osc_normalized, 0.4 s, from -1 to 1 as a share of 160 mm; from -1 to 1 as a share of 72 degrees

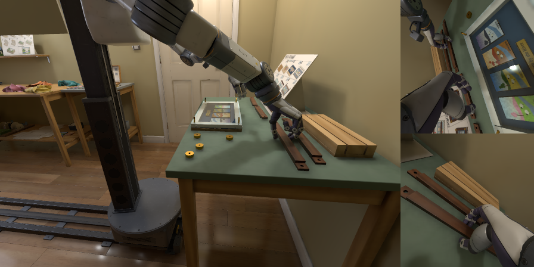R 612 -341 816, 0 1 -100, 98 -20 -1, 32, tips 15 23 124, 23 70 126, 6 70 125, -10 40 66, -22 39 60. L 537 -26 902, 34 41 -85, -26 91 33, 31, tips 15 -24 124, 24 -70 126, 6 -70 126, -10 -41 66, -21 -39 60. Base. Camera 299 -889 1078, 5 92 -40, 100 -6 -3

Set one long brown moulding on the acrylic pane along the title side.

[0.000, 0.000, 0.000, 0.000, 0.000, 0.000, 0.33, 0.000, 0.000, 0.000, 0.000, 0.000, 0.000, 0.000, 0.000, 0.000, 0.000, 0.000, 0.000, 0.000, 0.000, 0.000, 0.299, -0.045, -0.035, -0.205, 0.025, 0.429, 0.34, 0.000, 0.000, 0.000, 0.000, 0.000, 0.000, 0.000, 0.000, 0.000, 0.000, 0.000, 0.000, 0.000, 0.000, 0.000, 0.000, 0.000, 0.000]
